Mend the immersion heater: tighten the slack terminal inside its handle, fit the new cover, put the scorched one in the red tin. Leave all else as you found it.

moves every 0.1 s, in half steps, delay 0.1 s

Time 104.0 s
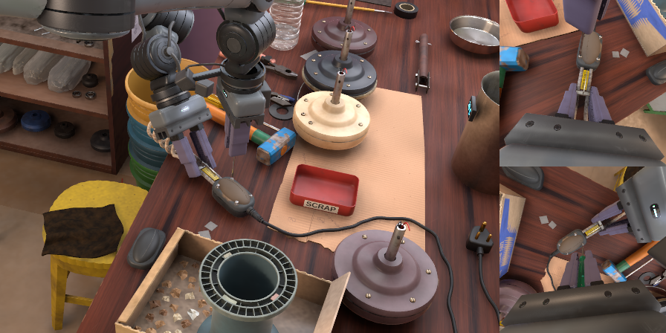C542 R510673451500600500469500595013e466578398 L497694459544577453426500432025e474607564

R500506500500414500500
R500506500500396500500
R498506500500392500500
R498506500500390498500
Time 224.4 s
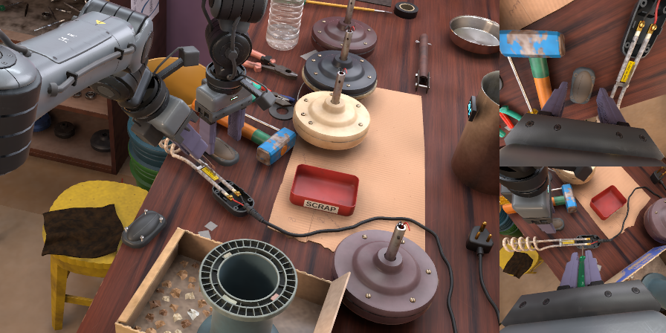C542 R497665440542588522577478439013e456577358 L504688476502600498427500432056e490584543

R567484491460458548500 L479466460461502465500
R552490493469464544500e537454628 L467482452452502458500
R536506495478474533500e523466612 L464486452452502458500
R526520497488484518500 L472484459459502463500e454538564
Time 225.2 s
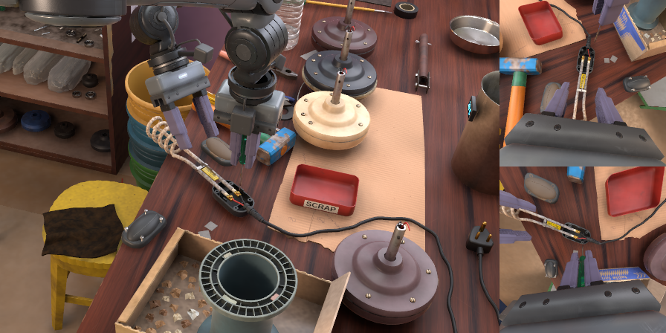C542 R513668438499600500597500475013e465570390 L494679462543577453426500433050e476594567

hold
hold
hold
hold
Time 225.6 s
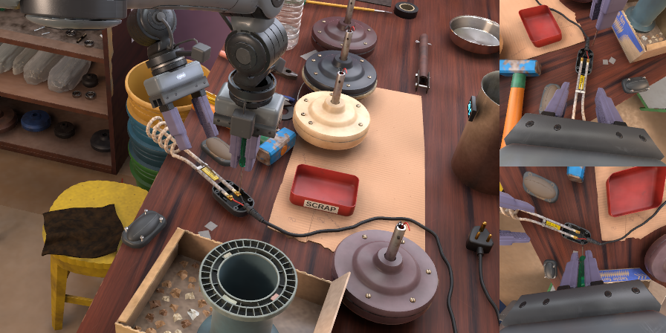C542 R513668438500600500597500475013e465570390 L495678462543577452426500433050e476594567

hold
hold
L502502500
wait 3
L506520497
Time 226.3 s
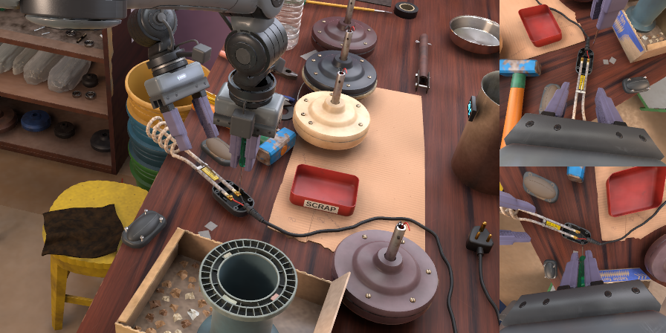C542 R513668438500600500597500474013e465570390 L495679462543577452426500433050e476594567

L511542492
R500500500 L509550491
L507550491
L505542495
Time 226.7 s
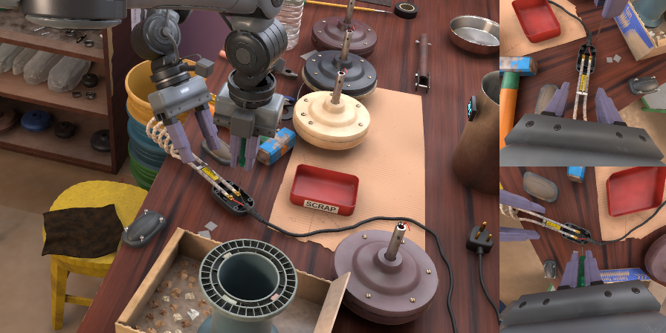C542 R513668438500600500597500474013e465570390 L497688460543577452426500433050e477600563

L502534500
L500518500
L500504500
L500500500
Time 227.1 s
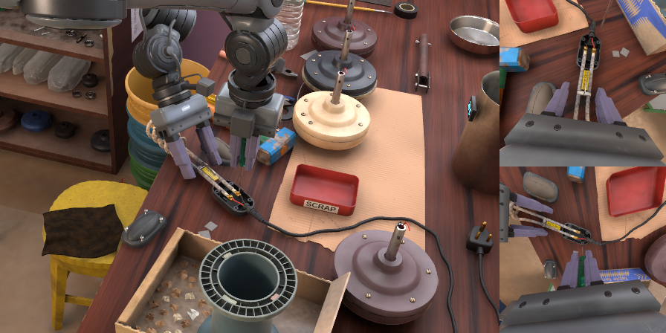C542 R513668438500600500597500474013e465570390 L497693460543577452426500433050e477602562

L500500500500500500460
L500500500500500500460
L500498500500500500460
hold
L500500500500500500461
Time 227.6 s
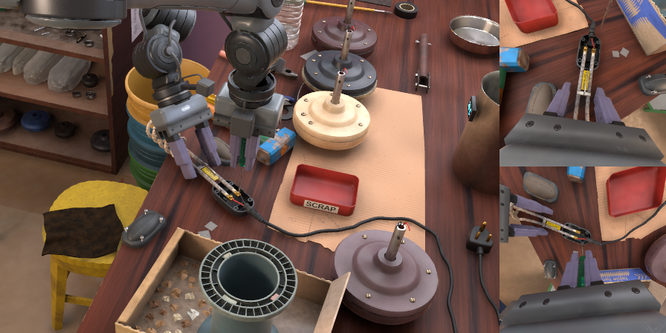C542 R513668438500600500597500474013e465570390 L497693460543577452426500433031e477602562

hold
L500502500500500500500
hold
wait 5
R490502513500498500500
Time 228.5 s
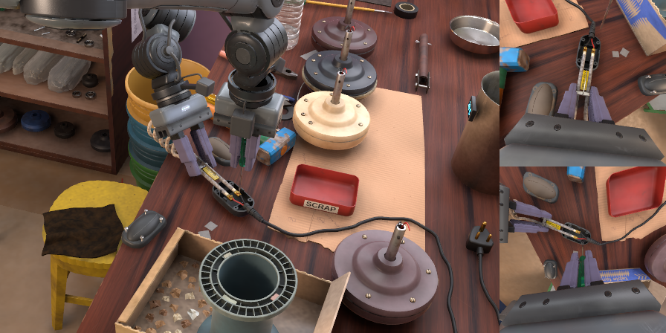C542 R513668438500600500597500474013e465570390 L497693460543577453426500433025e477602562

R481504525500494500500
R482514520
R491522509500498500500
R497524504
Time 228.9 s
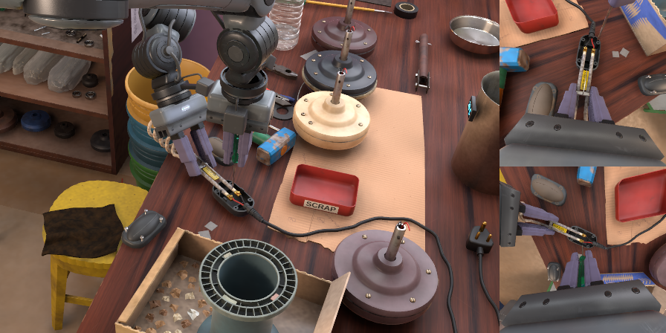C542 R510671442500600500597500477013e465572391 L497693460543577453426500433025e477602562

R498522502
R500514500
hold
hold
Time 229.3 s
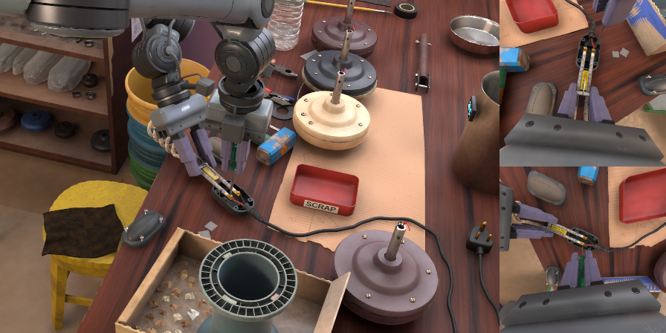C542 R510674442500600500597500477013e466574392 L497693460543577453426500433025e477602562

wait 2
R500506500
R498512500500506500500
R498510502500544500500
R498508500502584500500
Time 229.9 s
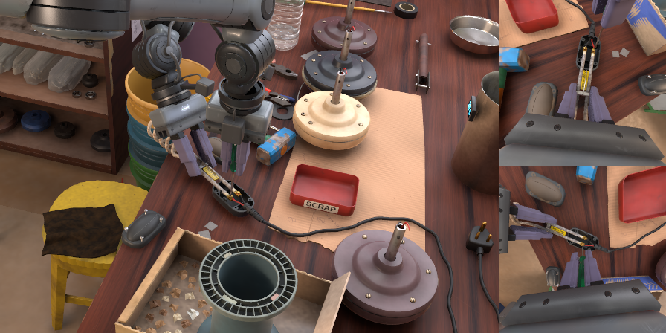C542 R510675442500600499593500464013e466575392 L497693460543577453426500433025e477602562

R498508500502600500500
R496508501500604500500e502516498
R496508501500604500500e500502500
R496508499500604500500e500504498
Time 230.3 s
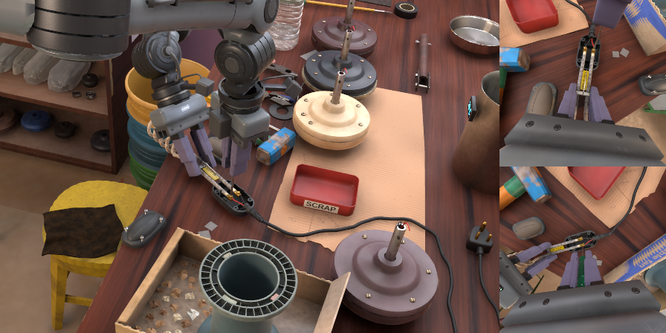C542 R510675442501600500541500409013e465578390 L497693460543577453426500433025e477602562

R498508498500604502500e500504502
R498508500500604502500e499500504
R496508501500606500500e502508500
R496508501500606500500e502506500
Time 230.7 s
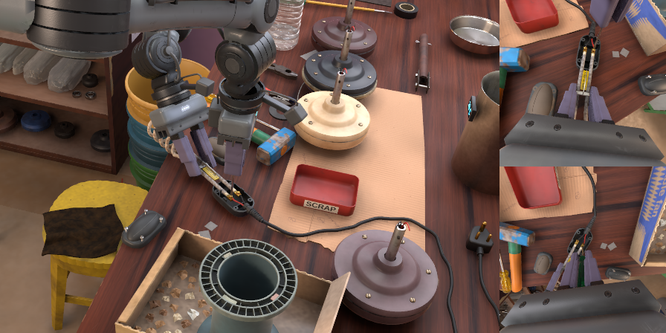C542 R510675442500600500464500407013e465578390 L497693460543577453426500433025e477602562

R498508500500604502500e500508502
R498508498500604502500e500506502 Le504496497
R498508498500604500500e502504500
R498508498500604500500e502504500
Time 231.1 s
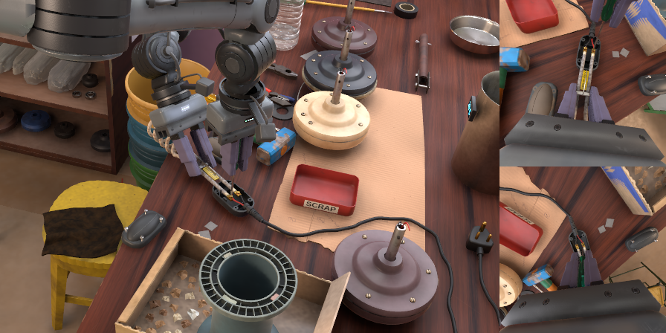C542 R510675442500600500408500460013e465579390 L497693460543577453426500433025e477602561

R498508500500606500500e500502502
R498508500500606500500e500508500
R498508500500604500500e500508500
R498508500500596502500e499498504
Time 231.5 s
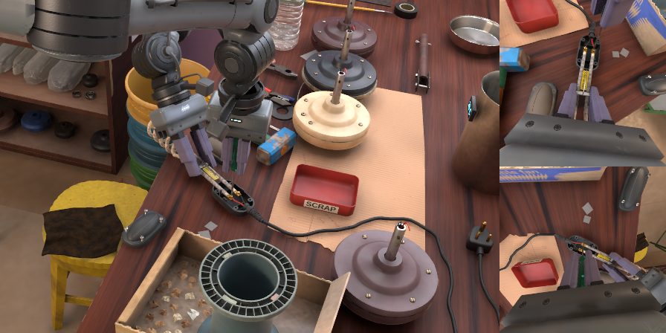C542 R510675442500600500408501538013e465579391 L497693460543577453426500433025e477602562

R498508500502560500500e500496502 Le500500500
R496508501502522500500
hold
hold
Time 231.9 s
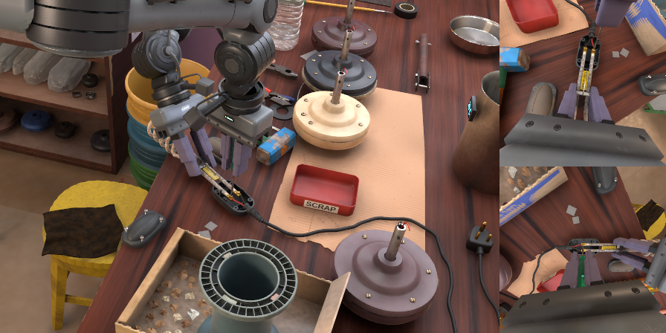C542 R510675442500600500421500561013e465578391 L497693460543577453426500433025e477602562

R496500501500500500500
R496494501500492500500
R500492500500456500500
R502496500500418500500
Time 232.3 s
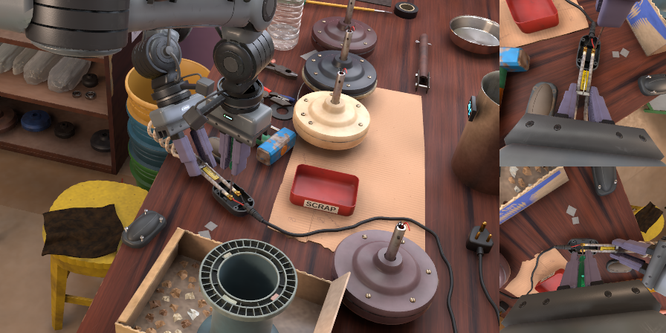C542 R510674442500600500413500549013e465576390 L497693460543577453426500433025e477602562

R500500500500400500500e500470512
R500500500500398500500
R498500500500398500500
R498500500500398500500
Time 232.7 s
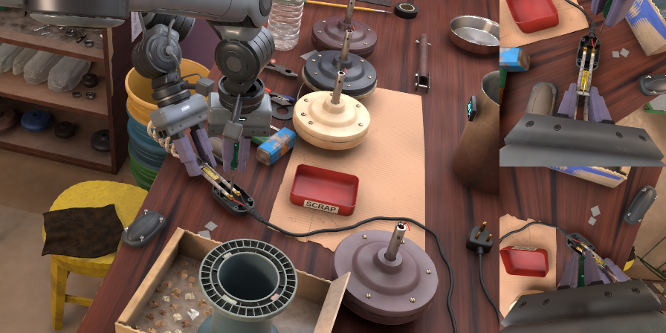C542 R509674442500600500401500483013e465571392 L497693460543577453426500433025e477602562

R500498500500398500500e497462521
R500500500500396500500e498474514
R500500498500396500500e499490506
R500500498500398500500e500498500
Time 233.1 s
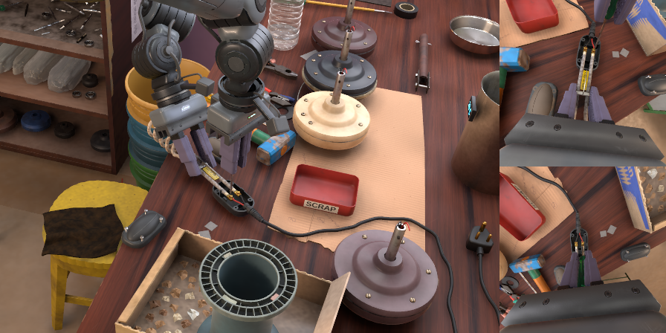C542 R509674442500600500452500413013e465565396 L497693460543577453426500433025e477602562

R500500500500398500500e500500500
R502500500500398500500e500502500
R500500500500398500500e500502498
R500500500500396500500e500498498
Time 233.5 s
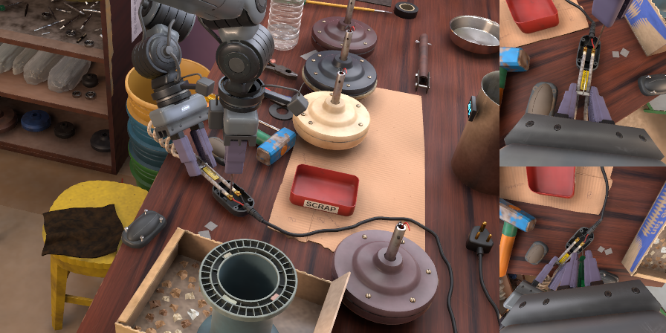C542 R509674442500600500528500404013e465565396 L497693460543577453426500433025e477602562

R500500500500396500500e500500500
R500500500500398500500e500500498
R500500500500398500500e500500498
R500502500500404500500e500500500
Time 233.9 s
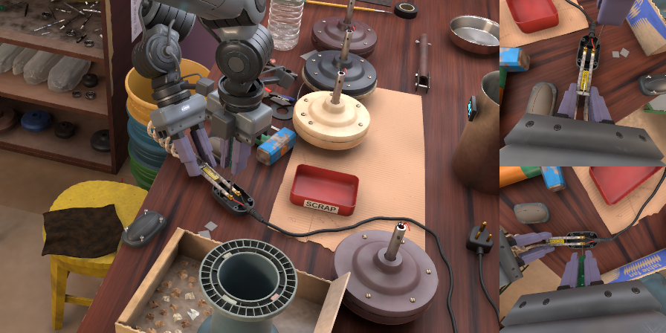C542 R509674442500600500588500452013e465565396 L497693460543577453426500433025e477602562

R500508500500440500500
R500512500500486500500
R500508500500540500500
R500506500500584500500
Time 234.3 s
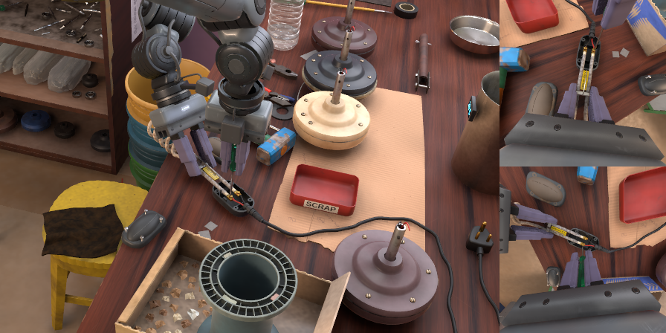C542 R510675442500600499593500464013e465567396 L497693460543577453426500433025e477602562

R498506500502602500500
R498506498502606500500
R498506498500606500500
R498506500500606502500e503524492
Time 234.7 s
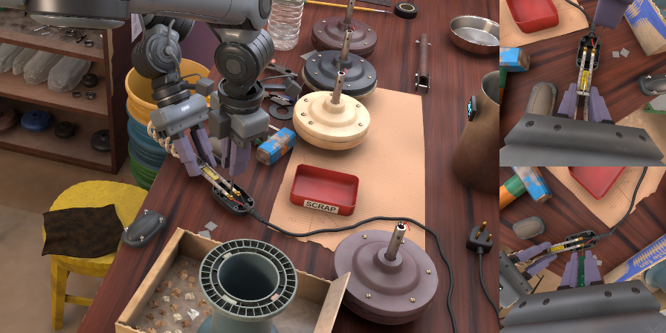C542 R510675442500600500541500409013e466574392 L497693460543577453426500433025e477602562

R498506500500606500500
R498506500500606500500
R498506500500606502500e499524496
R498506500502604502500e501512496
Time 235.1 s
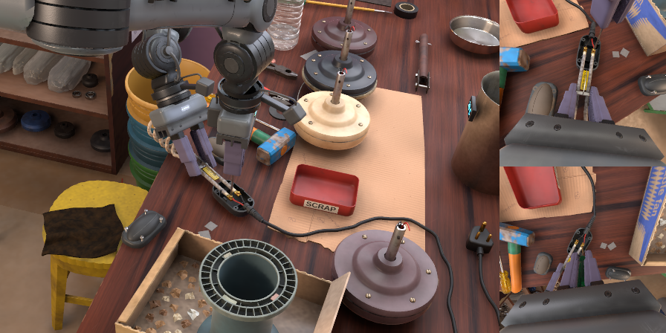C542 R510675442500600500464500407013e465578391 L497693460543577453426500433025e477602562

R498506500500604500500e498506498
R498506500500606500500e500510498
R498506500500606500500e500502500
R498506500502606500500e502504498
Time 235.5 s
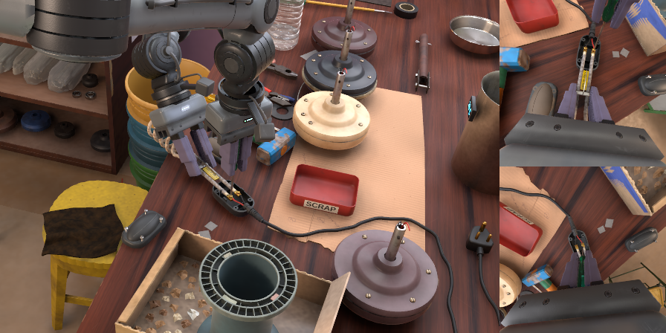C542 R510675442500600500413500451013e465579390 L497693460543577453426500433025e477602561

R498506500500606500500e500506500
R500506500500606502500e501504504
R500506500500606500500e498504500
R498506500500598498500e498498498
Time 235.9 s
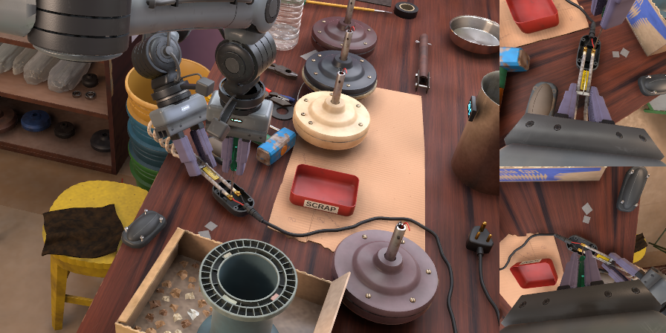C542 R510675442500600500404500528013e465579391 L497693460543577453426500433025e477602562

R500506500502562500500
hold
R500506500500506500500
hold
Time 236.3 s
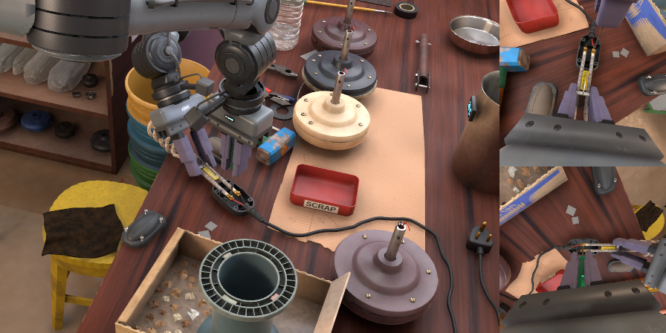C542 R510675442500600500421500561013e465579391 L497693460543577453426500433025e477602561

hold
R498500498
R498494498502494500500
R500492500500458500500
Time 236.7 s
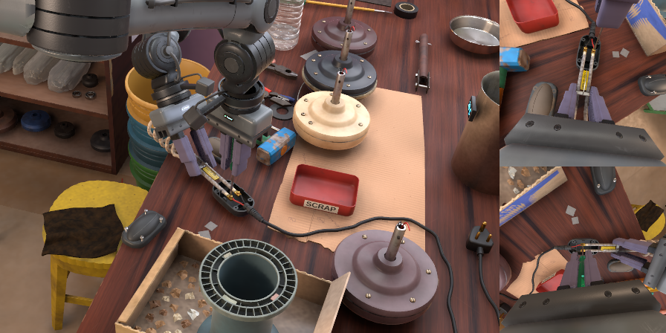C542 R509675442500600500420500561013e465579391 L497693460543577453426500433025e477602561

R500496500500418500500e501470508
R500500502500400500500
R500500500500398500500
R500500500500398500500
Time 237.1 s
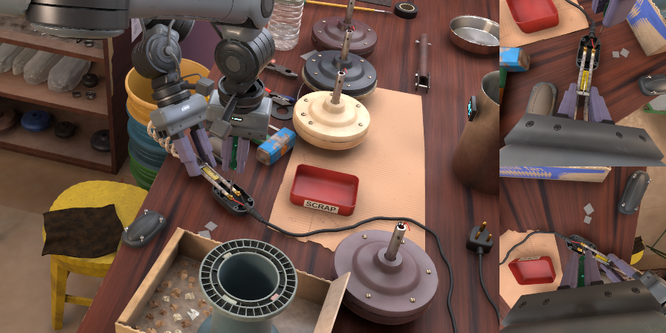C542 R510674443500600500400500503013e466574392 L497693460543577453426500433025e477602562

R500498498500396500500e498466514
R500498500500396500500
R500500500500398500500
R500502500500398500500e499486506
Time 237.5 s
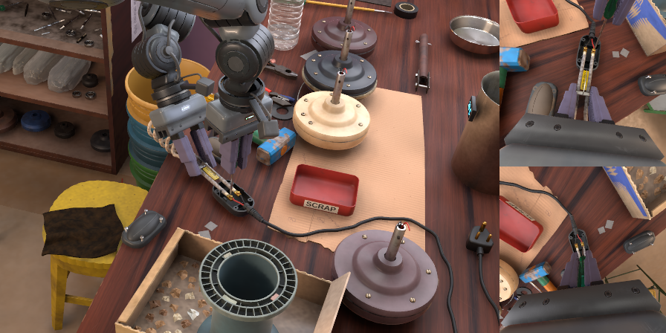C542 R509674443500600500428500431013e465567395 L497693460543577453426500433025e477602562

R500500500500398500500e500498498
R500500500500398500500e500500498
R500500498500396500500e500498498
R500500498500396500500e500498498
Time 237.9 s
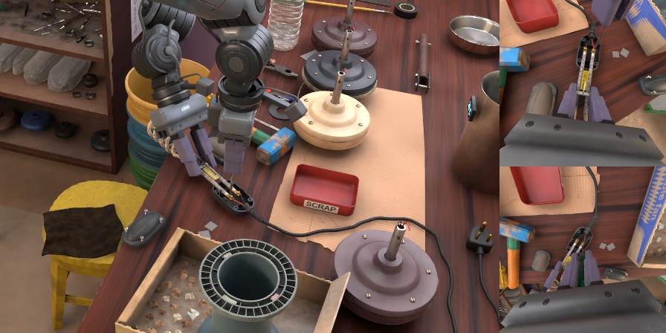C542 R509674442500600500509500400013e465565396 L497693460543577453426500433025e477602562

R500500500500398500500e500500500
R500500500500398500500e500500498
R500500500500398500500e500500500
R500500500500396500500e500500500
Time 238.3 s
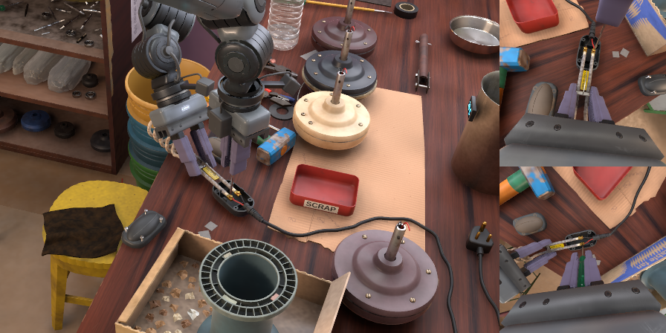C542 R509674442500600500570500429013e465565396 L497693460543577453426500433025e477602562

R500500500500404500500e500502502
R500506500500442500500
R500512500500486500500
R500510500500540500500
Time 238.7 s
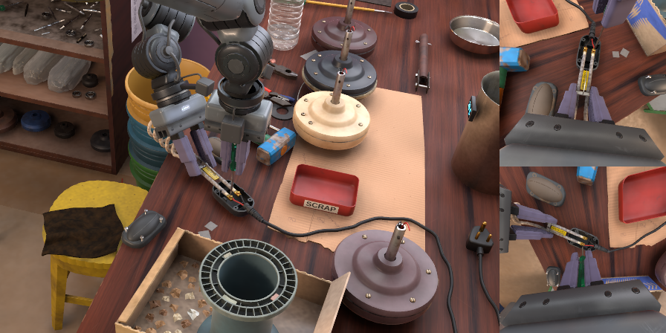C542 R510675442500600500597500476013e465566396 L497693460543577453426500433025e477602562

R498506500500584500500
R498506500502602500500
R498506500502606500500
R498506500502606502500
